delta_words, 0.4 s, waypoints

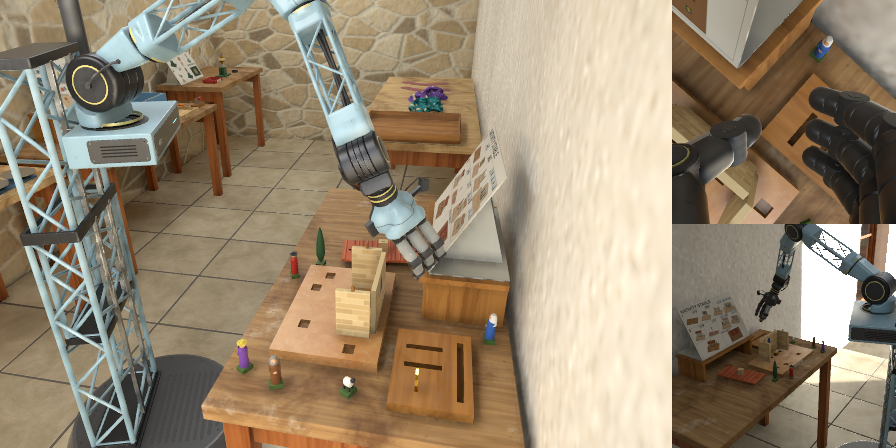R 170 556 950, 44 88 16, 45 -6 -89, 38, tips 0 -32 176, 30 29 178, 0 29 178, -30 30 178. Camera 789, -1 45 90, 100 2 0

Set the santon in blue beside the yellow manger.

R right 73 down 90 near 44 tipaway 14 ccw 3 tipright 24 close 1t500500500i500501500m500501500r500500499
